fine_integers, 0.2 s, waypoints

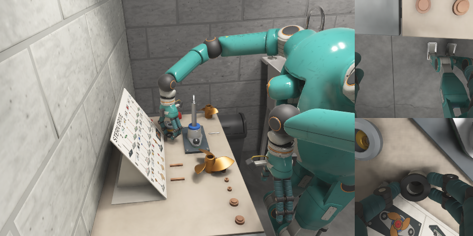R 548 -173 832, 1 1 -100, -72 70 0, 32, tips 0 -25 145, 12 24 146, -12 25 147. L 276 307 907, 0 0 -100, 0 -100 0, 126, tips 0 75 145, 12 -74 147, -12 -74 147. Base. Camera 535 842 1453, -2 -88 -47, -100 5 -5
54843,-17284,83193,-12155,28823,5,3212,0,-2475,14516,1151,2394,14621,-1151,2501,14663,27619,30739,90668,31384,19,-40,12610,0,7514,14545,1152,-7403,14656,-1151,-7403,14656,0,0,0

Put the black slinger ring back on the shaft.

54842,-17284,83693,-12113,28719,167,1807,0,-1435,14145,1152,1615,14426,-1151,1412,14352,27619,30742,90670,31424,14,38,12610,0,7514,14545,1152,-7403,14656,-1151,-7403,14656,51,-66,5
